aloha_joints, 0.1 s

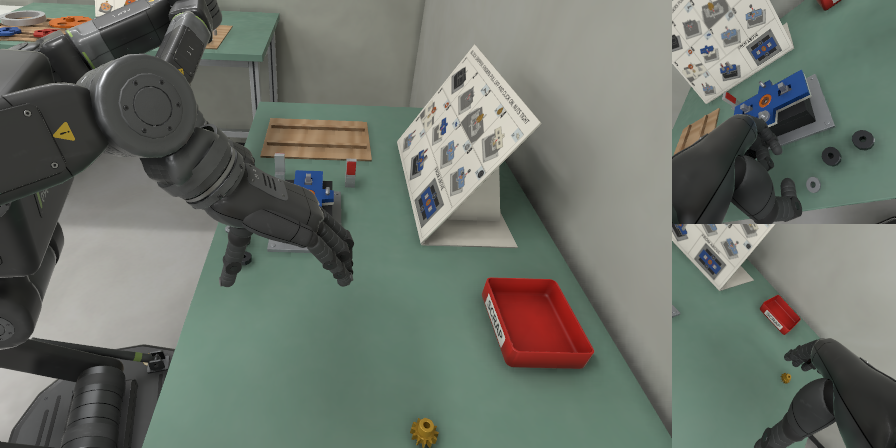R joints 12 118 13 120 101 -60 39, 419 -348 225, 0 0 -100, 100 0 0, 96, tips 15 -12 123, 21 106 124, 4 106 125, -13 107 122, -28 104 102. L joints 116 21 -103 131 66 -85 114, 378 16 69, -4 -3 -100, -100 -1 4, 19, tips 17 -23 106, 17 -70 107, 6 -43 74, -10 -40 66, -22 -39 59. Torso joints 213. Base. Camera 378 -688 557, 22 76 -62, 97 -24 4
[2.027, 0.367, -1.797, 2.278, 1.159, -1.487, 1.985, 0.19, 0.017, -0.023, 0.106, 0.017, -0.070, 0.107, 0.006, -0.043, 0.074, -0.010, -0.040, 0.066, -0.022, -0.039, 0.059, 0.208, 2.058, 0.233, 2.101, 1.765, -1.049, 0.672, 1.00, 0.015, -0.012, 0.123, 0.021, 0.106, 0.124, 0.004, 0.106, 0.125, -0.013, 0.107, 0.122, -0.028, 0.104, 0.102, 0.213, 0.000, 0.000, 0.000]

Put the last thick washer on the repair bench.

[2.057, 0.406, -1.773, 2.152, 1.204, -1.454, 1.812, 0.19, 0.017, -0.023, 0.106, 0.017, -0.070, 0.107, 0.006, -0.043, 0.074, -0.010, -0.040, 0.066, -0.021, -0.039, 0.059, 0.205, 2.058, 0.234, 2.101, 1.764, -1.048, 0.673, 1.00, 0.015, -0.012, 0.123, 0.021, 0.106, 0.124, 0.004, 0.106, 0.125, -0.013, 0.107, 0.122, -0.028, 0.104, 0.102, 0.213, 0.000, 0.000, 0.000]
